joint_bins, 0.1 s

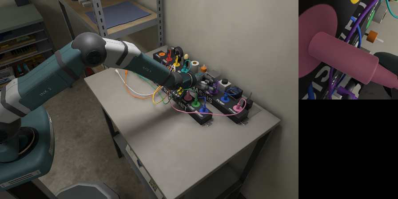R joints -4 60 76 -25 -79, 858 19 910, 74 -55 -39, 57 82 -8, 0, tips 16 35 107, 18 55 109, 6 45 62. Torso joints 624. Base. Camera 349 -540 1537, 23 69 -69, 92 -38 -8

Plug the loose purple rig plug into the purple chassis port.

128 126 128 130 128 0 128 128 128 128 128 128 128 128 128 128 128 128 128
